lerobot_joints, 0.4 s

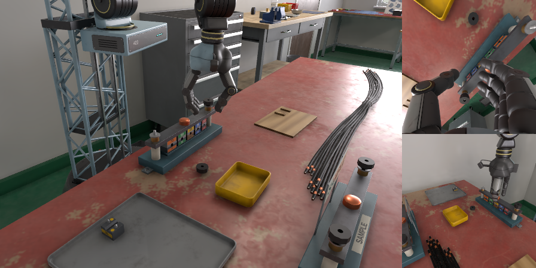R joints 12 36 -26 112 21 38 110, 562 -328 144, -3 -2 -100, -94 -34 4, 43, tips 0 -34 176, 30 33 178, 0 32 178, -30 32 178. Torso joints 490. Camera 812 -1106 477, -29 84 -47, 94 34 3
{"j1.pos": 12.0, "j2.pos": 35.5, "j3.pos": -25.5, "j4.pos": 112.5, "j5.pos": 20.9, "j6.pos": 37.5, "j7.pos": 109.8, "grip.pos": 28, "thumb_x.pos": 0.0, "thumb_y.pos": -34.4, "thumb_z.pos": 175.9, "index_x.pos": 30.3, "index_y.pos": 32.5, "index_z.pos": 177.7, "middle_x.pos": 0.0, "middle_y.pos": 32.2, "middle_z.pos": 177.7, "ring_x.pos": -30.3, "ring_y.pos": 32.0, "ring_z.pos": 177.8, "t1.pos": 490.5}

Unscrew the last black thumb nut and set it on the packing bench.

{"j1.pos": -2.5, "j2.pos": 33.7, "j3.pos": -36.7, "j4.pos": 119.4, "j5.pos": 30.4, "j6.pos": 38.9, "j7.pos": 145.9, "grip.pos": 29, "thumb_x.pos": 0.0, "thumb_y.pos": -34.9, "thumb_z.pos": 176.0, "index_x.pos": 30.3, "index_y.pos": 32.9, "index_z.pos": 177.7, "middle_x.pos": 0.0, "middle_y.pos": 32.6, "middle_z.pos": 177.8, "ring_x.pos": -30.3, "ring_y.pos": 33.0, "ring_z.pos": 177.5, "t1.pos": 490.5}
